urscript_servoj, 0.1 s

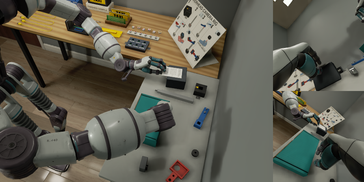R joints 95 31 -90 72 112 -56 -54, 800 -50 147, 1 0 -100, 10 100 0, 20, tips 22 38 153, 29 78 155, 6 78 154. L joints 29 50 -46 97 -85 -52 131, 734 339 80, 94 6 -34, -34 -2 -94, 10, tips 21 -43 153, 30 -73 154, 6 -73 154. Torso joints 528. Base. Camera 833 -576 1008, -17 61 -78, 96 27 0
servoj([1.6533, 0.5438, -1.5720, 1.2573, 1.9491, -0.9807, -0.9416]) # right
rq_move(212) # right
set_thumb([0.022, 0.038, 0.153]) # right
set_index([0.029, 0.078, 0.155]) # right
set_middle([0.006, 0.078, 0.154]) # right
servoj([0.5033, 0.8746, -0.8093, 1.6871, -1.4779, -0.9096, 2.2780]) # left
rq_move(233) # left
set_thumb([0.021, -0.043, 0.153]) # left
set_index([0.030, -0.073, 0.154]) # left
set_middle([0.006, -0.073, 0.154]) # left
set_torso([0.528])
set_base([0.000, 0.000, 0.0000])

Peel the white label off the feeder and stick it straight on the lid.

servoj([1.6530, 0.5442, -1.5722, 1.2584, 1.9491, -0.9803, -0.9410]) # right
rq_move(213) # right
set_thumb([0.021, 0.037, 0.153]) # right
set_index([0.029, 0.079, 0.154]) # right
servoj([0.5075, 0.8703, -0.8096, 1.6789, -1.4825, -0.9081, 2.2843]) # left
rq_move(246) # left
set_thumb([0.021, -0.046, 0.153]) # left
set_index([0.030, -0.069, 0.154]) # left
set_middle([0.006, -0.068, 0.154]) # left
set_base([0.000, 0.000, 0.0002])
